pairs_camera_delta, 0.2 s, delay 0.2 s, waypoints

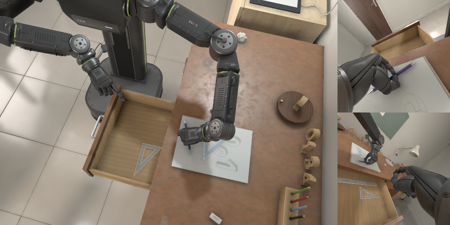R -202 -65 991, 23 69 68, 57 47 -67, 0, tips 27 66 79, 24 92 102, 4 33 54, -8 32 50, -18 31 46. L 71 91 1073, -5 24 97, 100 -4 6, 0, tips 15 -30 91, 16 -45 92, 5 -38 53, -8 -36 47, -18 -35 43. Camera 1142, 4 -43 -90

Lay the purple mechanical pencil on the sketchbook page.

R: position x=+0 y=+0 z=+0 thumb thumb_x=+1 thumb_y=+0 thumb_z=+0 index index_x=+0 index_y=-1 index_z=+0 middle middle_x=+0 middle_y=+0 middle_z=+0 ring ring_x=+0 ring_y=+0 ring_z=+0 little little_x=+0 little_y=+0 little_z=+1 | L: position x=+1 y=+1 z=+3 rotation rx=-0.4 ry=-0.1 rz=+0.3 grip=+1 thumb thumb_x=+2 thumb_y=-16 thumb_z=-10 index index_x=+4 index_y=+16 index_z=-13 middle middle_x=+0 middle_y=+1 middle_z=+2 ring ring_x=+0 ring_y=+0 ring_z=+0 little little_x=+1 little_y=+1 little_z=+1
